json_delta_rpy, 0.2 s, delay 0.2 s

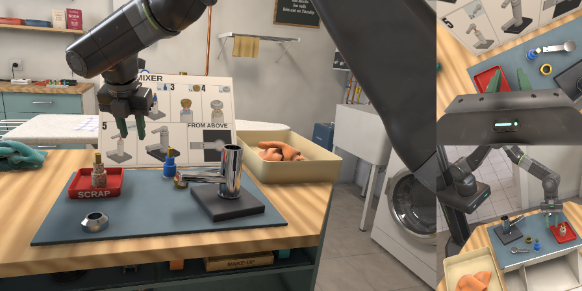R 764 -131 137, 22 -35 -91, -87 -50 -2, 34. Camera 199 318 330, 54 -79 -29, -81 -58 6

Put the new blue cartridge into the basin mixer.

{"arm": {"position": {"x": -15.3, "y": -31.0, "z": -4.9}, "rotation": {"roll": -2.9, "pitch": -0.2, "yaw": -16.9}, "grip": 0.34}}
